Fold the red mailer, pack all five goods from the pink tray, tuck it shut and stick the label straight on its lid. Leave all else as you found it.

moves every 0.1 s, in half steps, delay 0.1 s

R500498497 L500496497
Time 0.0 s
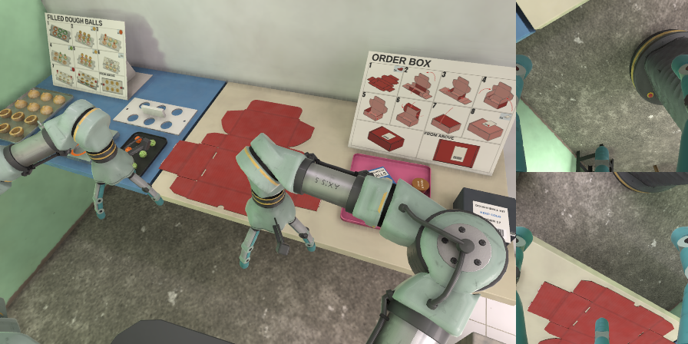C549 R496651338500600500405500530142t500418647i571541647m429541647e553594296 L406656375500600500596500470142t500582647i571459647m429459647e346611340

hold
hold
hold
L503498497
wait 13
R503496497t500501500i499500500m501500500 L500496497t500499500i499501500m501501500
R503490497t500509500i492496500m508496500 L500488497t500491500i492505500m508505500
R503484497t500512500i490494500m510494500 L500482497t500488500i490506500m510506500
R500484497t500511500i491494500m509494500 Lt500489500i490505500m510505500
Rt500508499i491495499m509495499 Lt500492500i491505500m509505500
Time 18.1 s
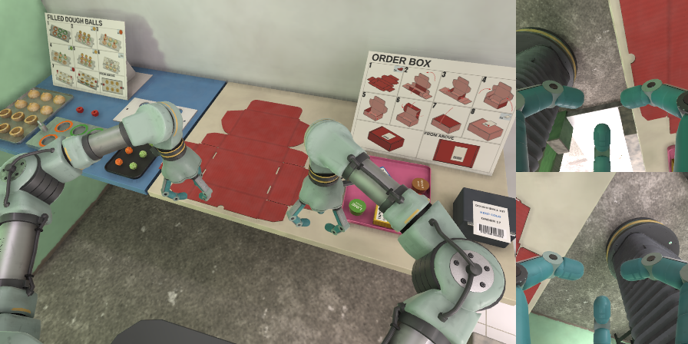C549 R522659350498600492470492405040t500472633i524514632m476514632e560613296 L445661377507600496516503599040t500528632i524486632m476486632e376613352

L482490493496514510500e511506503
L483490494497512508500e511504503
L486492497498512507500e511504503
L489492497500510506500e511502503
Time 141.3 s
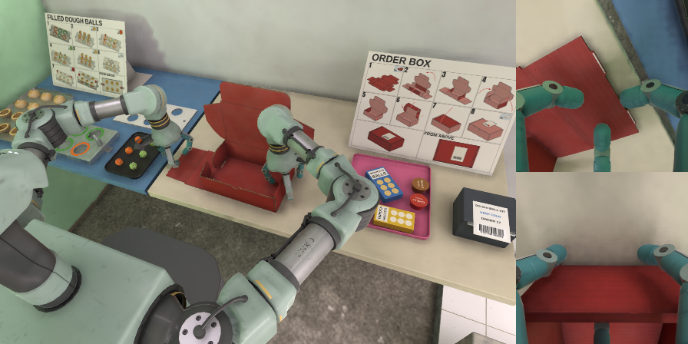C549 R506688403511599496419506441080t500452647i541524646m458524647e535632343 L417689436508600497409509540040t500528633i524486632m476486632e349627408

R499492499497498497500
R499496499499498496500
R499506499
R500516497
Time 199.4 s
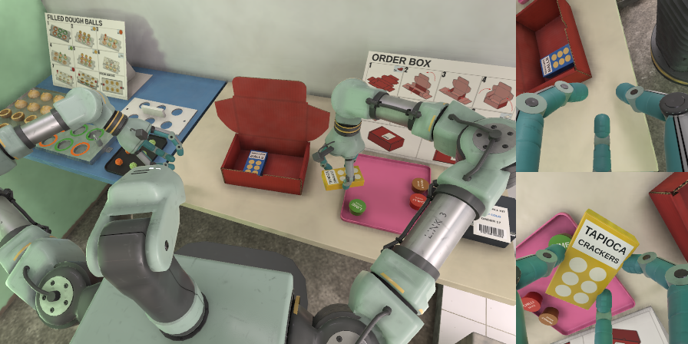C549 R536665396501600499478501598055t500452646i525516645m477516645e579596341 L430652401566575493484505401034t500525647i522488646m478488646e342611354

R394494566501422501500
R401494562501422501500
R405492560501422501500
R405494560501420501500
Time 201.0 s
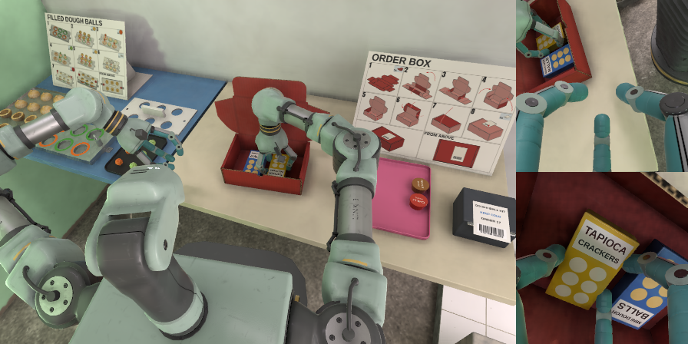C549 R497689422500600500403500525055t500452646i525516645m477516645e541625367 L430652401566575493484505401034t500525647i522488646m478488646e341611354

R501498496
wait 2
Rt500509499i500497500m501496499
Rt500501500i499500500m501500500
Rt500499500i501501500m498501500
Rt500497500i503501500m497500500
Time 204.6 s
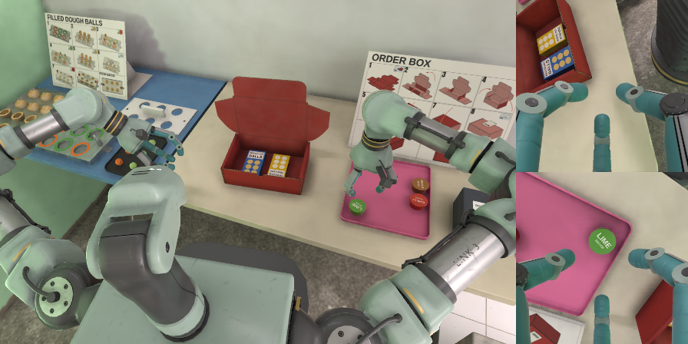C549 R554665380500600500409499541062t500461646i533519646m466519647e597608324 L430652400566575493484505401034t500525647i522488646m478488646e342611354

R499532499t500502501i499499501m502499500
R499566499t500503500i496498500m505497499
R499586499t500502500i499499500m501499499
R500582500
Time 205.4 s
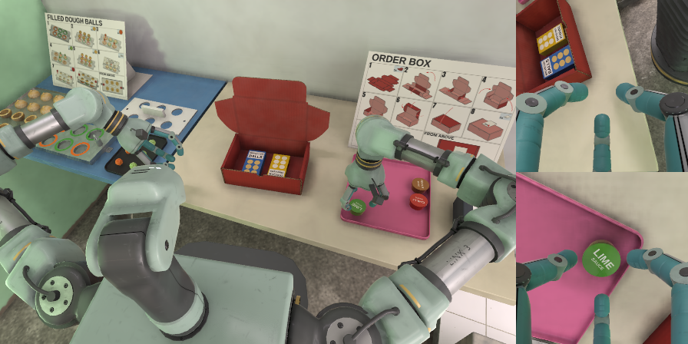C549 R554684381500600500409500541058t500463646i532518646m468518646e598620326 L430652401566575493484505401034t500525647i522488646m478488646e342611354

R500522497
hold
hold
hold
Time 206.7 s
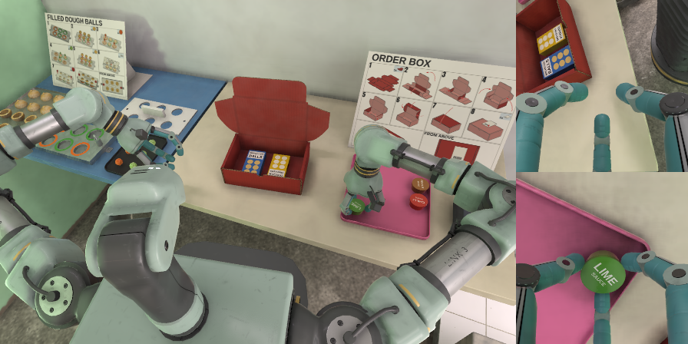C549 R554688381500600500409500541044t500471647i527516647m475515647e598622326 L430652400566575493484505401034t500525647i522488646m478488646e342611354

Rt500506498i493495497m506496498
Rt500512496i486492495m511494496
Rt500514495i484490493m514492494
Rm514492494
Rt500512496
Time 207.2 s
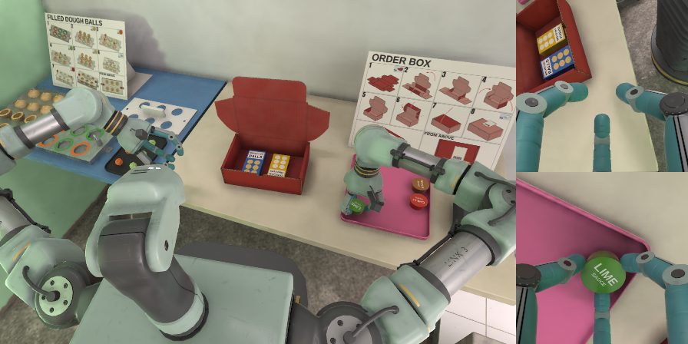C549 R554689381500600500409500541040t500473646i525515646m476514646e598622326 L430652401566575493484505401034t500525647i522488646m478488646e342611354

hold
hold
R500464500
R500428500
R496394504500502500500
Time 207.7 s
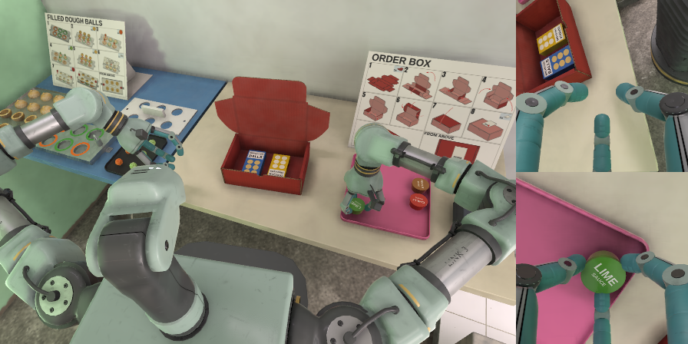C549 R554682381500600500409500541040t500473646i525515646m476514646e598619326 L430652401566575493484505401034t500525647i522488646m478488646e342611354

R486386511500504500500
R455404537500508500500
R421432565500514500500
R391462586499518499500
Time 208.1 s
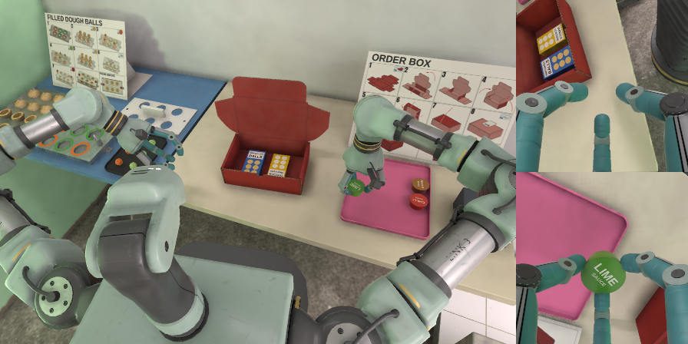C549 R548667387500600500411500545040t500473646i525515646m476514646e592608332 L430652400566575493484505401034t500525647i522488646m478488646e342611354

R371480588499520499500
R360490579500522500500
R354492571503522500500
R350492564503522500500
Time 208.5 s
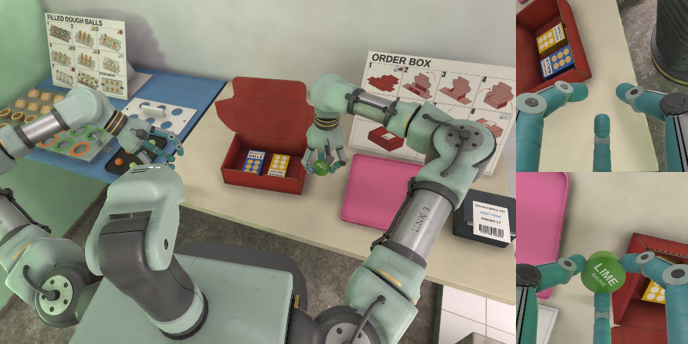C549 R524665402500600499417501556040t500473646i525515646m476514646e572603350 L430652401566575493484505401034t500525647i522488646m478488646e341611354

R350492561503522500500
R352496559501522501500
R363504557501520501500
R393534542501514501500
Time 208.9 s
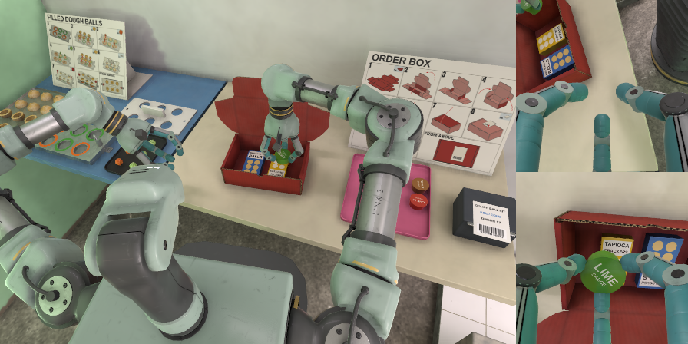C549 R496665414500600499426501568040t500473646i525515646m476514646e547602362 L429652401566575493484505401034t500525647i522488646m478488646e341611354

R432562527503510500500
R467580512
R490578504
R499562499
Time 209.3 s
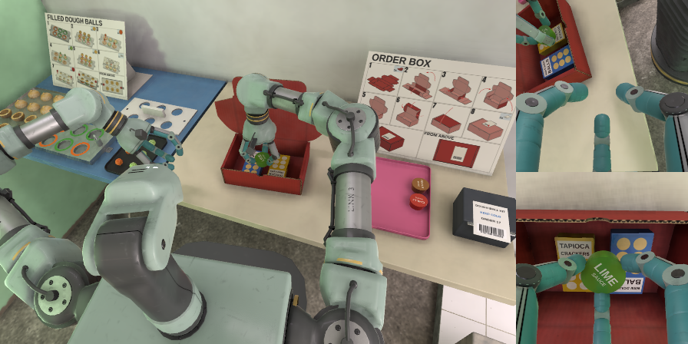C549 R489677417501600500429501570040t500473646i525515646m476514646e538610367 L430652401566575493484505401034t500525647i522488646m478488646e342610354

R501544496
R501524496
hold
hold
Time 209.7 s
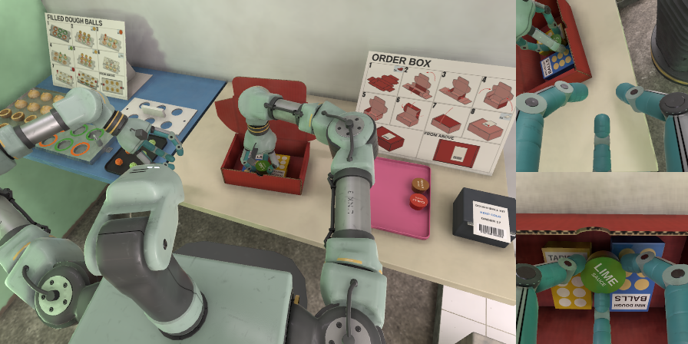C549 R489683417500600500429500570040t500473646i525515646m476514646e538614367 L430652401566575493484505401034t500525647i522488646m478488646e342610354

hold
hold
Ri486489494m514493494
R503498497
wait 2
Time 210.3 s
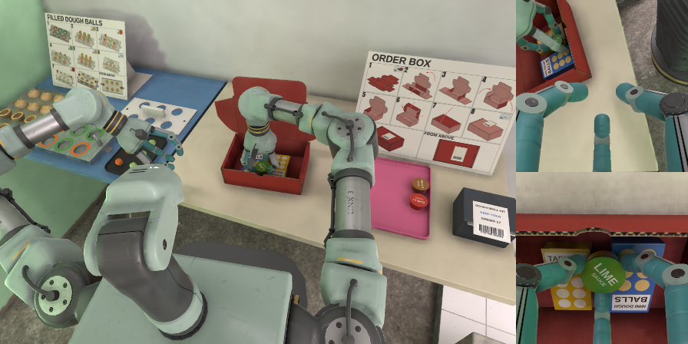C549 R489683417500600500429500570040t500473646i526515646m476514646e539614367 L430652401566575493484505401034t500525647i522488646m478488646e342611354

R503498497t500506498i492495498m507496498
Rt500501500i499500500m500500501
Rt500498500i501501500m499501500
Rt500497500i502501500m498501500
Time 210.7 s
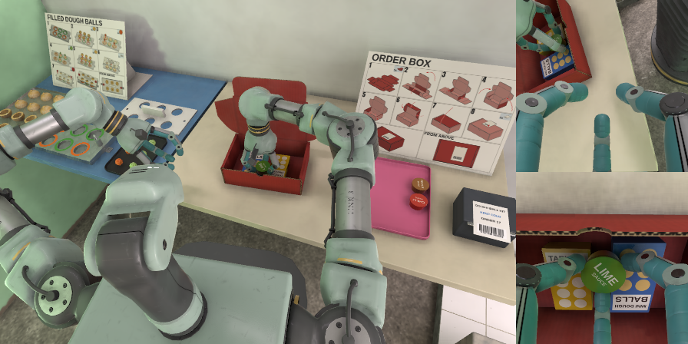C549 R489683417500600500429500570043t500472647i527516647m475515647e539614367 L430652400566575493484505401034t500525647i522488646m478488646e342610354

Rt500496499i503501499m497502499
Rt500494500i505502500m495503500
Ri503502500m496502500
hold
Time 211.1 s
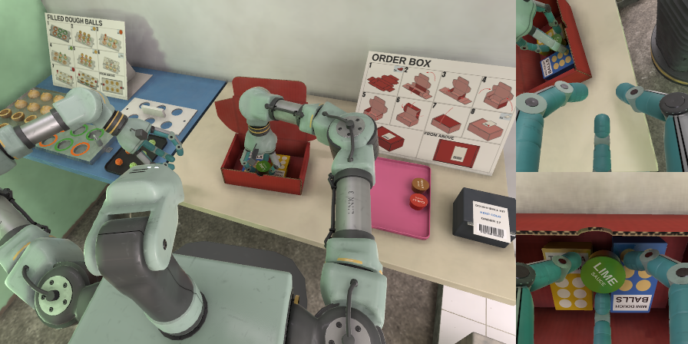C549 R489683417500600500429500570054t500465647i531518646m470518646e539614367 L430652401566575493484505401034t500525647i522488646m478488646e342610354

hold
hold
R503454497t500496500i503502500m496502500
R507412496500502500500
R536388488500510500500
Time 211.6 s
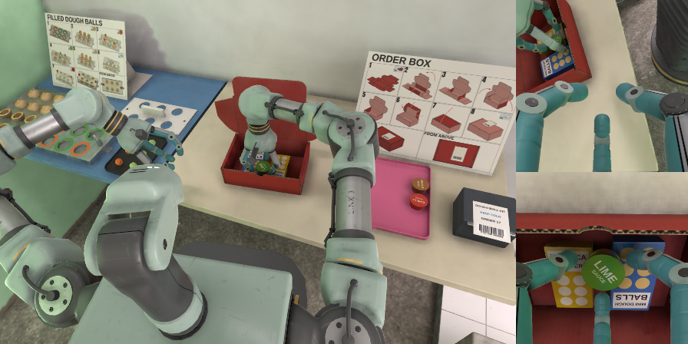C549 R490677417500600500429500570059t500462647i532519646m468519646e539610367 L430652401566575493484505401034t500525647i522488646m478488646e342611354

R568400476500520500500
R612436464500530500500
R641470456499538501500
R658496451499544501500
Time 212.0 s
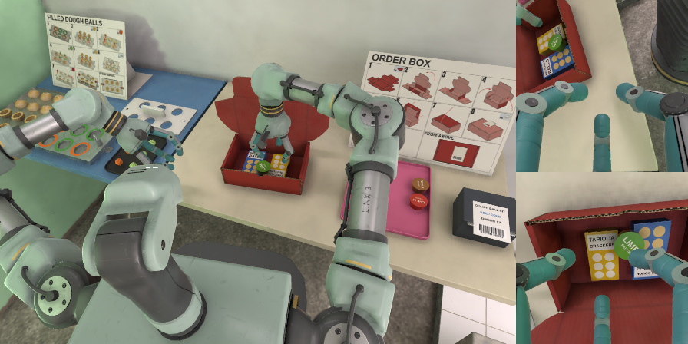C549 R505664412500600501440500580062t500461647i533520646m467520646e553600360 L430652400566575493484505401034t500525647i522488646m478488646e342610354

R662504449499546501500
R662504447500544500500
R662500447499540499500
R661498445499534499500
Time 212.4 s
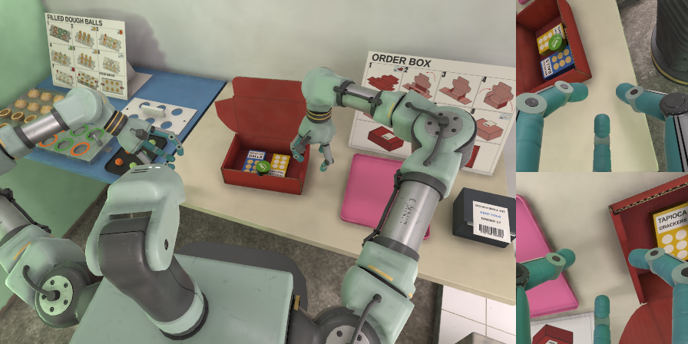C549 R534665403500600501464499593062t500461647i533520646m467520646e575599346 L430652401566575493484505401034t500525647i522488646m478488646e341611354

R662496447499528499500
R661496445500522500500
R661494445500518500500
R661492445500516500500
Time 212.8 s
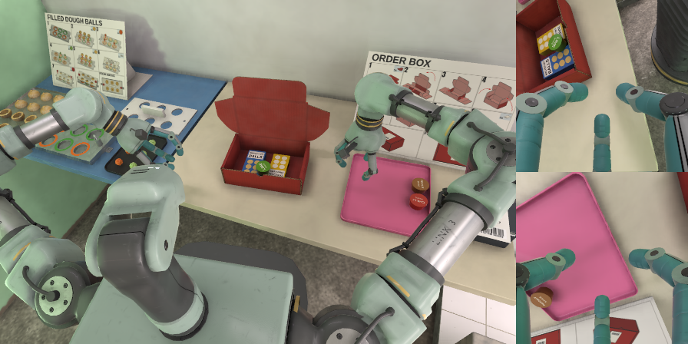C549 R561665394500600501478499598062t500461647i533520646m467520646e592601330 L430652401566575493484505401034t500525647i522488646m478488646e341611354

R661492445499516499500
R661492445499516499500
R650494448499516499500
R605494462500512500500
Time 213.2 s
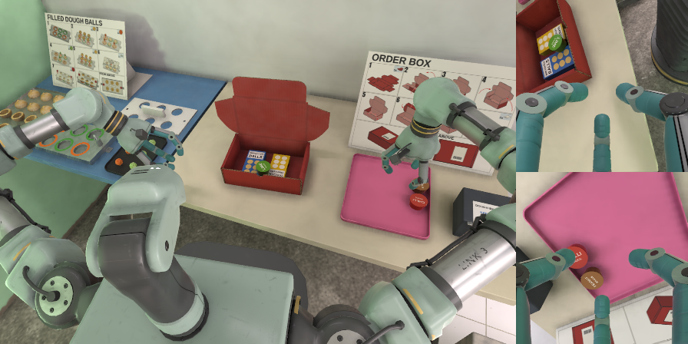C549 R592664384500600500489500599062t500461647i533520646m467520646e601605315 L430652400566575493484505401034t500525647i522488646m478488646e341611354

R553496480
hold
hold
hold
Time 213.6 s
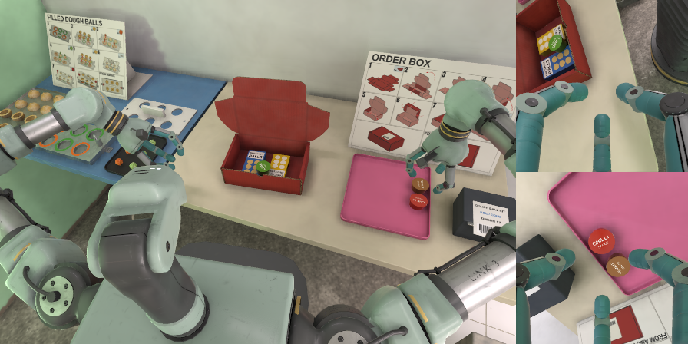C549 R596664382499600500490500600062t500461647i533520646m467520646e603606312 L430652401566575493484505401034t500525647i522488646m478488646e342611354

hold
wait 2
R496498499
hold
hold
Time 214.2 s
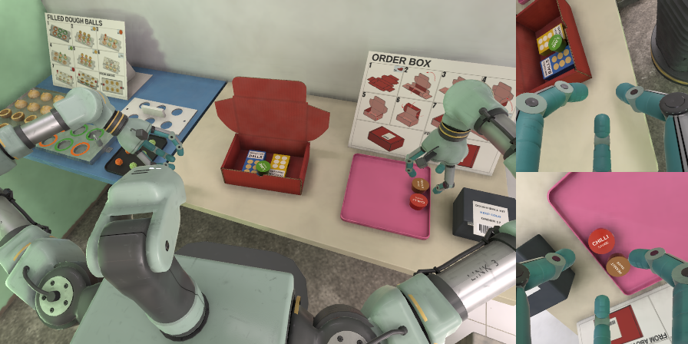C549 R596664382500600500490500600062t500461647i533520646m467520646e603606312 L430652400566575493484505401034t500525647i522488646m478488646e342611354

hold
hold
R503534497t500502500i498498500m502499500
R504568496t500507499i493495499m507496499
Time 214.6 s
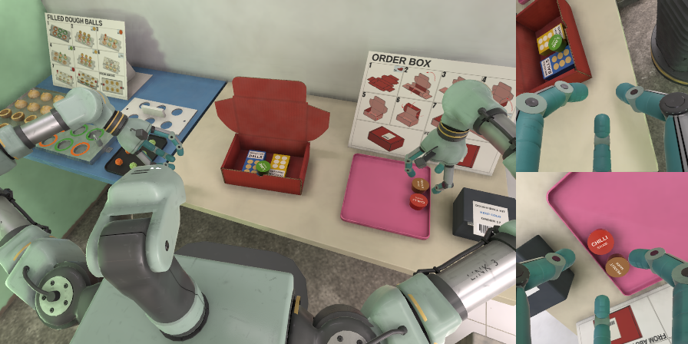C549 R596665382500600500490500600061t500461647i533520646m467520646e603607312 L430652400566575493484505401034t500525647i522488646m478488646e342611354

R504590496t500503500i497498500m502498500
R503588497t500499500i501500500m500500501
R503576497t500497501i503502501
R500566497t500498500
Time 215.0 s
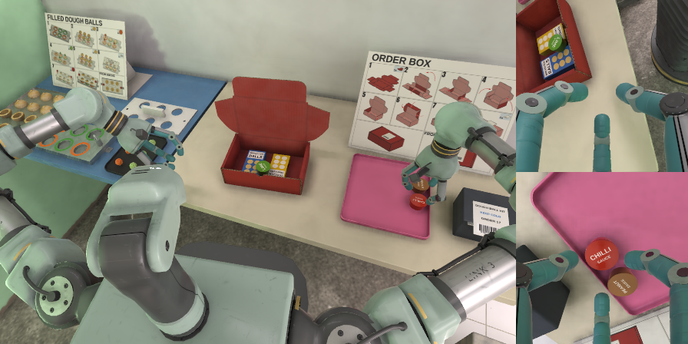C549 R596682382500600500490500600057t500463647i532518647m469518647e604614312 L430652401566575493484505401034t500525647i522488646m478488646e342611354

R500550497
R499538499
R500522497
hold
